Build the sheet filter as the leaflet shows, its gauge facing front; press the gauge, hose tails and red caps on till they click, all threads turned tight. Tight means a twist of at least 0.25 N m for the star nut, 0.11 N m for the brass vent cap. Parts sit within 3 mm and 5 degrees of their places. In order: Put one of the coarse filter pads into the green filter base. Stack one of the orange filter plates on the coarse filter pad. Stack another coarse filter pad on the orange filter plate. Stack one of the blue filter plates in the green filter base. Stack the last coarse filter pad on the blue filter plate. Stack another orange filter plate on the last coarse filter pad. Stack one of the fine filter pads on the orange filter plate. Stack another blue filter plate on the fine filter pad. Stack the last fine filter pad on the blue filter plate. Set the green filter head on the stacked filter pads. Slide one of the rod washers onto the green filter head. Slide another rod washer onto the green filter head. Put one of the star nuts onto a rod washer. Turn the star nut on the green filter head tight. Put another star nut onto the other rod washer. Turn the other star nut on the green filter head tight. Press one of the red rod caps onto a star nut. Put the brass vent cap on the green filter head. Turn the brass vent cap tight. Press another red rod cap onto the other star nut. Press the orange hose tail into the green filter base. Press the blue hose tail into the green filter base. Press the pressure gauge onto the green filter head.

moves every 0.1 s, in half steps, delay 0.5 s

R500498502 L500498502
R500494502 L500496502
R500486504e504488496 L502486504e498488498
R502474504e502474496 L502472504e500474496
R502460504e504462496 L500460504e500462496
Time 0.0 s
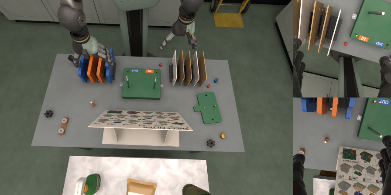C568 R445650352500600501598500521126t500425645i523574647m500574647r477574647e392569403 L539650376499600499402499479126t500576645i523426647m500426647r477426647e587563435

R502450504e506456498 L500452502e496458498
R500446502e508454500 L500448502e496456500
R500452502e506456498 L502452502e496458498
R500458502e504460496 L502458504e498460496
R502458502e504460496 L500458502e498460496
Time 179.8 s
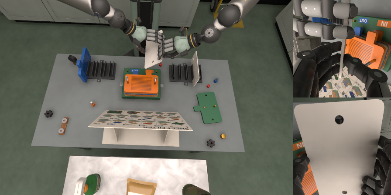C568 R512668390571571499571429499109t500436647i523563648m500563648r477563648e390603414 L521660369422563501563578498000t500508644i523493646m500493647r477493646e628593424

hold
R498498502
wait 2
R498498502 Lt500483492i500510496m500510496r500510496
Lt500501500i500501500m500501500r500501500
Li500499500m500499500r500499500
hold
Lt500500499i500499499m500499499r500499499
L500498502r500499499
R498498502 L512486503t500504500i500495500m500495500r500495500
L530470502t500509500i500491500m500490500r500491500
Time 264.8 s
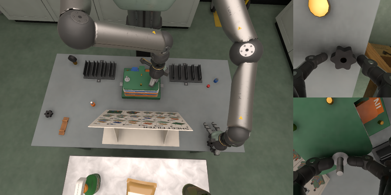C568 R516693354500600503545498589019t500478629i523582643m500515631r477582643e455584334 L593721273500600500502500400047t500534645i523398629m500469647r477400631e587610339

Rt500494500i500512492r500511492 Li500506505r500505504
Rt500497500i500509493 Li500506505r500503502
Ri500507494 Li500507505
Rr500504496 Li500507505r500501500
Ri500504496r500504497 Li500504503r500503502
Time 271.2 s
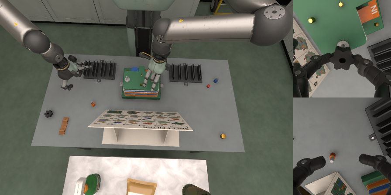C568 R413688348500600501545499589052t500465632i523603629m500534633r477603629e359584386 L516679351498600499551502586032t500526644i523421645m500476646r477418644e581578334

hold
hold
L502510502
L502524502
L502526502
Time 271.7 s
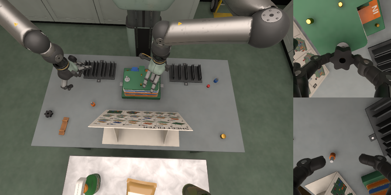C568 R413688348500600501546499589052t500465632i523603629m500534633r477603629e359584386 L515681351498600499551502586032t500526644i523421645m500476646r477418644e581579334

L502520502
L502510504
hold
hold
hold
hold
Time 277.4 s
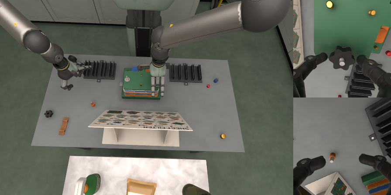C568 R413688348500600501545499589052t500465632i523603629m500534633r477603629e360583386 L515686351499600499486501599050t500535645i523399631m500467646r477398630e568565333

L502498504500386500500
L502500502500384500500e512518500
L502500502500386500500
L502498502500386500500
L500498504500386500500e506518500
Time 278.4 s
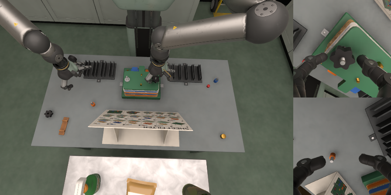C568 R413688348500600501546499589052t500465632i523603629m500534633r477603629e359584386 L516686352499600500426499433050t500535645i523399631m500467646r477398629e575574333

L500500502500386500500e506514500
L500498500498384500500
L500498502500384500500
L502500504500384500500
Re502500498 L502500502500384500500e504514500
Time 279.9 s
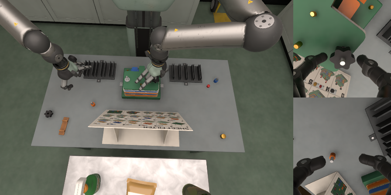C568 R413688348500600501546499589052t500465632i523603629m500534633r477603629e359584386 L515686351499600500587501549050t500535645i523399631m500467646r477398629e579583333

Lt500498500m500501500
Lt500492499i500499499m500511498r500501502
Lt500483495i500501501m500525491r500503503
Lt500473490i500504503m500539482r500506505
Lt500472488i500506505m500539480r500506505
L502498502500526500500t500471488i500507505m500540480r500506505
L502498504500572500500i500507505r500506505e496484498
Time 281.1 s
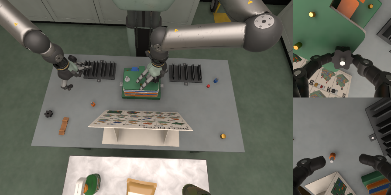C568 R413688348500600501545499589052t500465632i523603629m500534633r477603629e359584386 L515686351499600500591500542031t500526644i523406636m500477645r477404634e579583333

L502498504500616500500i500503501r500507504
L502498504500616500500i500504502
L502498504500614500500i500505502r500504502e490480500
L502498504500616500500
L504498504500616500500i500504502
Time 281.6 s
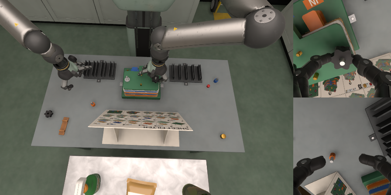C568 R413688348500600501546499589052t500465632i523603629m500534633r477603629e359584386 L515686352499600500582500443031t500526644i523414642m500477645r477413641e577578333

L504498504500616500500e490482502
L504498504500614500500
L504498504500618500500
L504498502500616500500e486480502
L504498502500616500500
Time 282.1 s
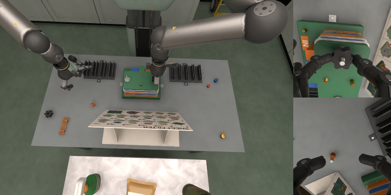C568 R413688348500600501545499589052t500465632i523603629m500534633r477603629e360583386 L515686352499600500488500401031t500526644i523420644m500477645r477421645e574573333

L504498502500616500500
L504498502500616500500e488480502
L504498502500618500500
L502498502500616502500e500498502
L502498502500616502500e508506500
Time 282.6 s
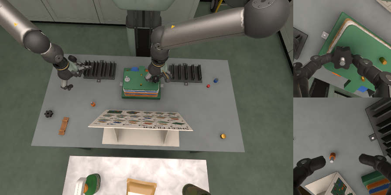C568 R413688348500600501546499589052t500465632i523603629m500534633r477603629e359583386 L515686351499600500406499465031t500525644i523422645m500477645r477421645e571568333

L502498502500616500500
L502498502500614500500
L502498502500590500500
L502498502500544500500
hold
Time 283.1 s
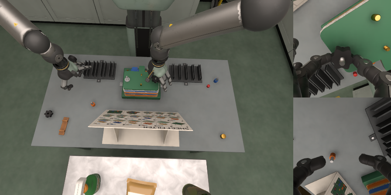C568 R412688348500600501545499589052t500465632i523603629m500534633r477603629e360583386 L515686351499600500426500567031t500525644i523422645m500477645r477421645e568565334

hold
Lt500479492m500532486r500501500
Lt500492498m500512497
Lt500501500m500500501r500499500
Lm500499500r500499500
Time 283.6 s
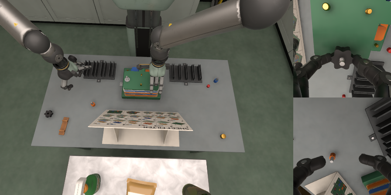C568 R412688348500600501545499589052t500465632i523603629m500534633r477603629e360583386 L515686351500600500501500600031t500525644i523422645m500477646r477421645e567563334

Lt500501500
Lm500500499
Lt500502500m500498500
Lt500507500i500492496m500493500r500492496
Lt500508500i500486492m500492500r500487492
Lt500506500i500483489m500494500r500483489
Lt500503500i500485489m500498500r500485489
Li500489492r500488491
L502500502500492502500i500492494
L502500502500452500500i500495496
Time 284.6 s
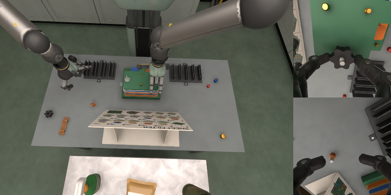C568 R413688348500600501545499589052t500465632i523603629m500534633r477603629e360583386 L515686351499600500501500600039t500530645i523421645m500472646r477420645e567563334

L504498502500410500500r500498498e508512500
L504498502500388500500
L502498502498384500500
L502500502498384500500
L502500504500384500500e512518498
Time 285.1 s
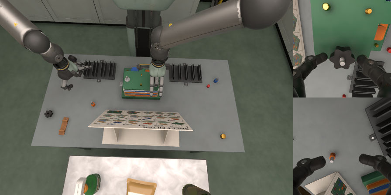C568 R413688348500600501545499589052t500465632i523603629m500534633r477603629e360583386 L515686351499600500499500600050t500535645i523400631m500467646r477400631e567563334

L502498504500386500500
L502498504500386500500
L502500504500384500500
L502500502498386500500e508516498
L500500502498384500500
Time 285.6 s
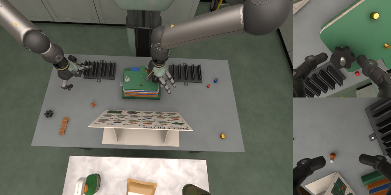C568 R413688348500600501546499589052t500465632i523603629m500534633r477603629e360583386 L516686351499600500416500554050t500535645i523398629m500467646r477398629e571568333

L500498502500384500500
L500498504500384500500e508518500
L502498502500386500500
L502500502500384500500e508514500
L502500502500386500500
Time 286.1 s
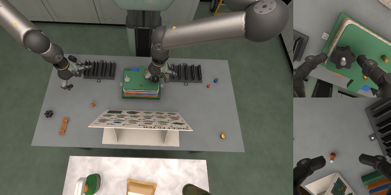C568 R413688348500600501546499589052t500465632i523603629m500534633r477603629e360583386 L516686352499600500413499451050t500535645i523398629m500467646r477398629e574573333

L500498502500384500500
L500498502500386500500
L500500502500382500500e506512500
L502500500500384500500
L502500502500384500500
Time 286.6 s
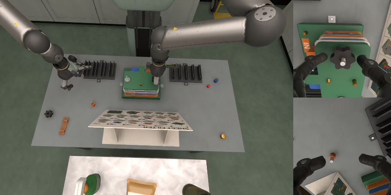C568 R413688348500600501546499589052t500465632i523603629m500534633r477603629e359583386 L515686352499600500504500400050t500535645i523398629m500467646r477398629e577577333

R502498502 L502498502500386500500
Re502500498 L502498502500384500500e502508500
L502500502498392500500e492482498
L502498502498434500500
L502498502500476500500
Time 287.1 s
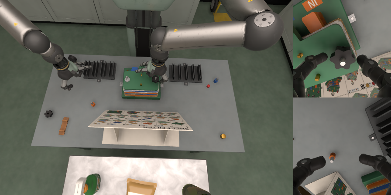C568 R413688348500600501545499589052t500465632i523603629m500534633r477603629e360583386 L515686352499600500591501458050t500535645i523398629m500467646r477398629e578582333

hold
hold
Lt500499500
Lt500495501m500504501
Lt500492501m500508501
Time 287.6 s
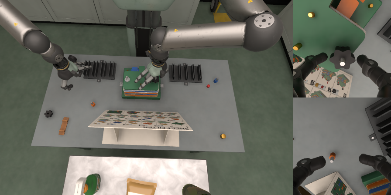C568 R413688348500600501546499589052t500465632i523603629m500534633r477603629e360583386 L515686351499600499588501548050t500535645i523398629m500467646r477398629e578582333

Lt500489500m500511500
Lt500496499i500500501m500506499r500501501
Lt500486496i500503503m500520494r500503503
Lt500477491i500505505m500533485r500505505
Lt500471487i500506505m500541478r500506505
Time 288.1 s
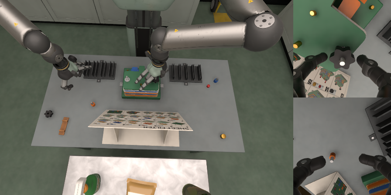C568 R413688348500600501545499589052t500465632i523603629m500534633r477603629e360583386 L515686351499600500587501550048t500534645i523398629m500468646r477398629e579582333

L502498502500508500500i500506505r500506505
L502498502500548500500t500471488i500506505m500541479r500506505
L500498502500592500500i500506505m500541478r500507505e492480498
L500498504500612500500i500507505r500507505
L500498504500616500500i500505503
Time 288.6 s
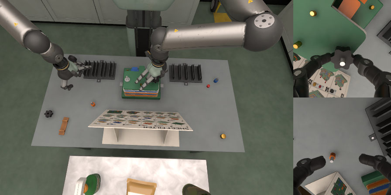C568 R413688348500600501546499589052t500465632i523603629m500534633r477603629e360583386 L515686351499600500587501550032t500526645i523400631m500476646r477399631e579582333

L500496504500618500500r500505503e490484500
L502498504500616500500i500503502
L502498504500614500500i500505503e490480500
L502498504500614500500r500503502
L502498504500616500500i500502501r500503502
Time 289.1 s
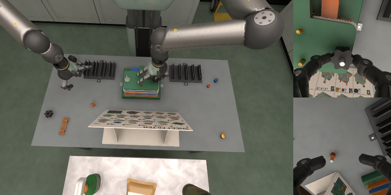C568 R413688348500600501545499589052t500465632i523603629m500534633r477603629e360583386 L515686351499600500600501495031t500525644i523408638m500477646r477409639e577580333

L502498504500614500500i500501500e492480500
L502498504500614500500i500501500r500501500
L502498504500616500500i500502501r500499499
L504498504500614500500i500504502r500499499e490480502
L504498504500616500500r500502501
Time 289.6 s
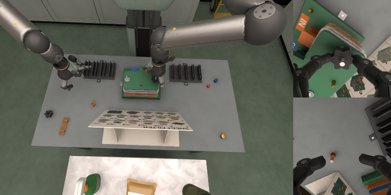C568 R413688348500600501546499589052t500465632i523603629m500534633r477603629e360583386 L515686352499600500540500408031t500526644i523415642m500477646r477414642e575575333

L504498504500616500500
L504498502500616500500e486480502
L504498502500618502500
L504498502500616502500
L502498502500614500500e498498500
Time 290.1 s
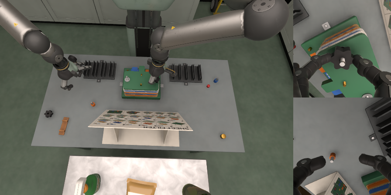C568 R413688348500600501545499589052t500465632i523603629m500534633r477603629e360583386 L515687352499600500438500421031t500526644i523418643m500477646r477416643e572570333

L502498502500614500500
L502498502500616500500
L502498502500614502500
L502498502500614502500
L502498502500606500500
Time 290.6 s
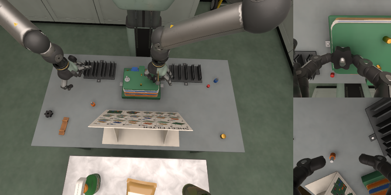C568 R412688348500600501546499589052t500465632i523603629m500534633r477603629e360583386 L515687351499600500402499520031t500526644i523420644m500477646r477418644e569565334

L502498502500570500500
hold
hold
hold
Lt500485495m500523492
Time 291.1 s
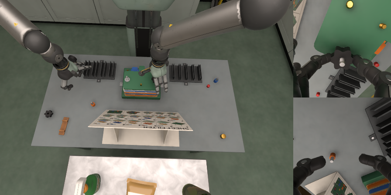C568 R413688348500600501545499589052t500465632i523603629m500534633r477603629e360583386 L515687351499600500471500596031t500525644i523420644m500477646r477418644e567563334

Lt500501500m500501500
Lm500499500
L502498502
Lt500500499
Lt500501500m500500499
Lt500504500i500499499m500496500r500499499
Lt500508500i500488493m500492500r500489493
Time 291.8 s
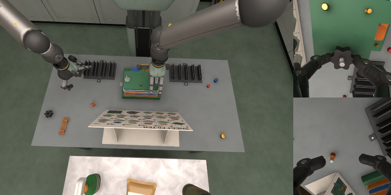C568 R413688348500600501545499589052t500465632i523603629m500534633r477603629e360583386 L515687351499600500501500600034t500527644i523420644m500475646r477418644e566562334

Li500486492r500484490
Lt500504500i500484490m500496500r500487491
Li500488491r500489491
Lt500500501i500491493r500493494
L502498502500474500500i500494495r500494495
L502498502500428500500r500496497
L502500502500398500500i500499499
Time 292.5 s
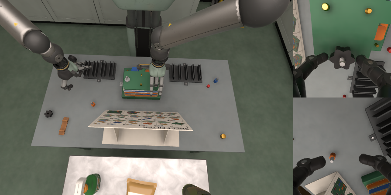C568 R413688348500600501545499589052t500465632i523603629m500534633r477603629e360583386 L515686351499600500501500600049t500534644i523409638m500468646r477407637e566562334

L504500502498386500500e516518495
L504498502498384500500
L502498504500384500500i500498498
L502500504500384500500e512518498
L502500502500386500500
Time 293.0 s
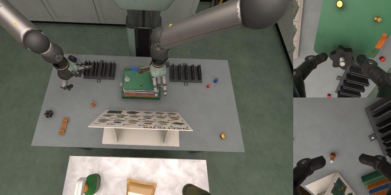C568 R412688348500600501546499589052t500465632i523603629m500534633r477603629e360583386 L515686351499600500467500594049t500535645i523398630m500467646r477398629e567563334

L502500504500386500500
L502498504498384500500e512518498
L502498502498382500500
L500500502500384500500e506518500
L500500502500386500500
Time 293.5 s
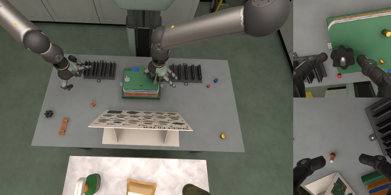C568 R413688348500600501545499589052t500465632i523603629m500534633r477603629e360583386 L516686351499600500401499514049t500535645i523399631m500467646r477397629e571568333

L500498504500386500500
L502498504500384500500e506518500
L502500502500384500500
L502500502500384500500
L500498502500386500500e504512500
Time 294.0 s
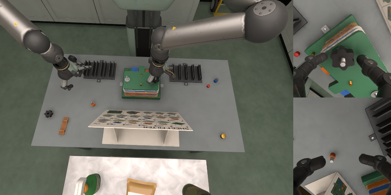C568 R413688348500600501546499589052t500465632i523603629m500534633r477603629e360583386 L516687352499600500442499419049t500535645i523399631m500467646r477397629e574573333

L500498500500384500500
L500500500500384500500
L502500502500382500500
L502498502498384500500e502510500
Re500504500 L502498502498384500500
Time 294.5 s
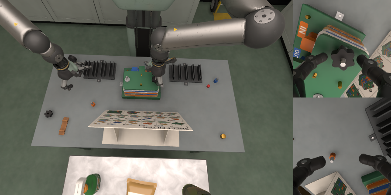C568 R413688348500600501546499589052t500465632i523603629m500534633r477603629e360583386 L515686352499600500545500411049t500535645i523399631m500467646r477397629e577579333

L502500502500384500500
L502500502500410500500
L502496500500456500500
hold
hold
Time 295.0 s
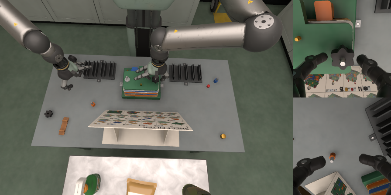C568 R413688348500600501545499589052t500465632i523603629m500534633r477603629e360583386 L515686351499600499600501499049t500535645i523399631m500467646r477397629e578583333

hold
Lt500496500i500498498m500503501
Lt500493500m500506501
Lt500490500m500509501
Lt500498500m500502500
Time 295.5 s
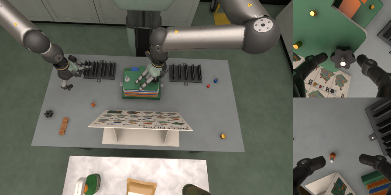C568 R413688348500600501546499589052t500465632i523603629m500534633r477603629e359584386 L515686351499600500587501549049t500535645i523399631m500467646r477397629e580586333

Lt500491498i500499499m500513497r500503502
Lt500482494i500502501m500526490r500506505
Lt500472488i500504504m500539480r500506505
Lt500471488i500506505m500539479r500506505
L502498504500526500500t500470487i500505504m500540478r500506505
L502498504500572500500i500505504m500540479r500507505e494482498
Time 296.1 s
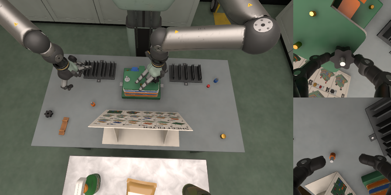C568 R413688348500600501546499589052t500465632i523603629m500534633r477603629e359584386 L515686351499600500587500549037t500529645i523400631m500474647r477397629e580586333

L500498504500604500500i500504503r500507504
L500498504500614500500i500503502r500507504
L502498504500616500500r500507504
L502498504500616500500r500507504e492484500
Re500500498 L502498504500614500500i500501501r500507504
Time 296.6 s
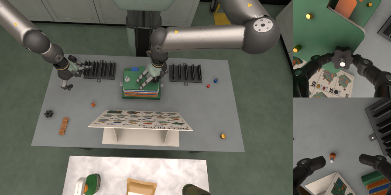C568 R413688348500600501545499589052t500465632i523603629m500534633r477603629e359584386 L515687351499600500594501535031t500526644i523407637m500477646r477406636e580586333

L502498504500614500500i500502501r500506503
L502498504500614500500
L502498504500616500500i500501500r500503501e490482500
L502498504500618500500
L502498504500616500500
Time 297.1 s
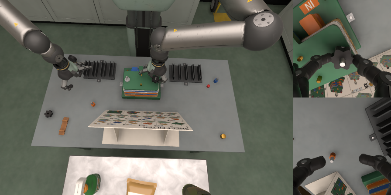C568 R413688348500600501546499589052t500465632i523603629m500534633r477603629e359584386 L515687352499600500575500434031t500526644i523411640m500477646r477416642e577581333

L504498502500614500500e494478500
L504498502500614500500
L504498502500616500500
L504498502500614500500e490482502
L504498502500618500500
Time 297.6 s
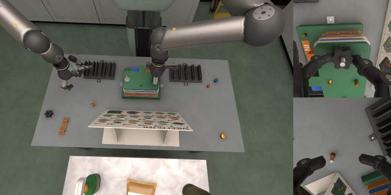C568 R413688348500600501546499589052t500465632i523603629m500534633r477603629e359584386 L515687352499600500476500403031t500526644i523417644m500477646r477422645e575576333

L502498502500616500500
L502498502500616500500e490480500
L502498502500616502500
L502498502500614500500e486478502
L502498502500616500500
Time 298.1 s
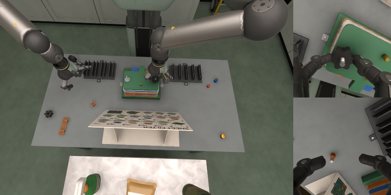C568 R413688348500600501545499589052t500465632i523603629m500534633r477603629e360583386 L515687352499600500403499475031t500526644i523417644m500477646r477422645e573571333

L502498502500618500500
L502498502500618500500e488478502
L502498502500588502500
L502498502500544500500
hold
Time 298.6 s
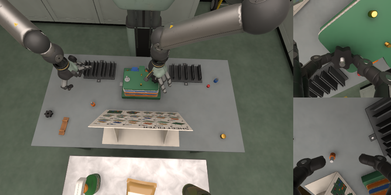C568 R413688348500600501545499589052t500465632i523603629m500534633r477603629e360583386 L515687351499600500433500574031t500526644i523417644m500477646r477422645e569566333

hold
Lt500478492i500495497m500532486
Lt500492498i500498499m500512497
Lt500501500i500500501m500500501
Li500501501m500499500
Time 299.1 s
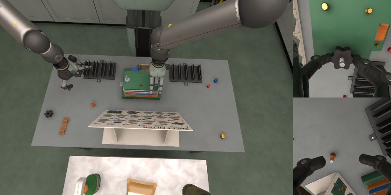C568 R413688348500600501545499589052t500465632i523603629m500534633r477603629e360583386 L515687351499600500502500600031t500526644i523417644m500477646r477422645e566562334

Lt500501500
Lm500500499
Lt500503500i500496497m500497500r500494497
Lt500507500i500491494m500492500r500488494
Lt500509500i500489493m500492500r500486492
Lt500505500i500488492m500495500r500487492
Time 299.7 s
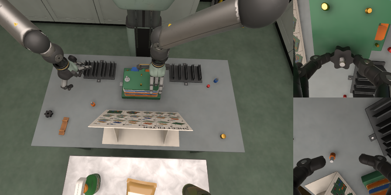C568 R413688348500600501545499589052t500465632i523603629m500534633r477603629e360583386 L515687351500600500502500600036t500528645i523417643m500474647r477422645e566562334

Li500490493r500488491
Lr500490493
L502498502500492502500i500495496r500492494
L502498502500452502500i500496496
L502500502500408500500i500497497e510514498
L502500502500388500500
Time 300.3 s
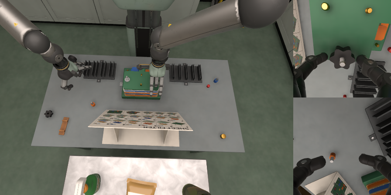C568 R413688348500600501545499589052t500465632i523603629m500534633r477603629e360583386 L515687351500600500502500600050t500535645i523406637m500467646r477409638e566562334

L502500504500384500500
L502498504500386500500
L504498504500384500500e512516498
L502498502500386500500
L502500502500386500500
